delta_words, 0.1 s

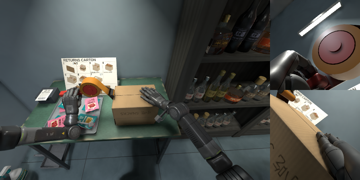R 87 570 470, -27 88 39, -50 -47 72, 28, tips 51 105 74, 27 143 97, 4 153 101, -18 145 97, -40 123 85. L -320 468 481, -3 5 100, 4 100 -5, 16, tips 18 -30 124, 20 -60 125, 4 -60 125, -12 -59 121, -28 -58 108. Base. Head 2 43. Camera 1467, 0 69 72, 100 0 0

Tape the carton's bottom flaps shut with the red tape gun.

R right 1 down 7 near 1 tipnear 1 tipright 1 close 2t500500501i501497504m500499501r500499501 L up 6 away 1 tipleft 3 close 15t507457476i499517494m501511495r500504498l500501500 B500500500 E501500
